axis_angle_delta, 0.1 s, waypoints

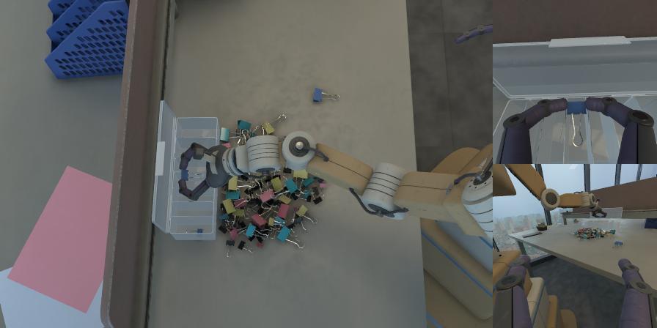R 274 -114 115, 8 99 -7, 99 -9 -13, 126, tips 0 -74 146, 0 74 147. L 563 568 98, 58 59 -56, 71 -70 0, 21, tips 0 21 130, 0 -16 131. Camera 16 736 1553, 30 -19 -94, -69 -72 -7

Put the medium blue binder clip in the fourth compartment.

right position: 0.0 0.0 0.0
left position: 0.0 0.0 -1.9; rotation: 0.80 -0.57 -0.18 0.6; gripper: 0.6; thumb: 0.0 -0.2 -0.1; index: 0.0 0.5 -0.2
